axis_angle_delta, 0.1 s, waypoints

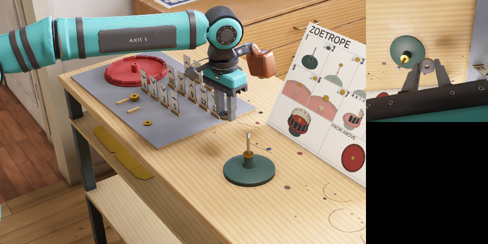R 726 -147 141, 0 1 -100, -26 97 1, 31. Camera 178 -1332 888, 30 81 -51, 92 -39 -8

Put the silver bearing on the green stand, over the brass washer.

position: 2.1 -6.5 -0.2; rotation: -0.97 0.24 -0.08 0.6; gripper: 0.1
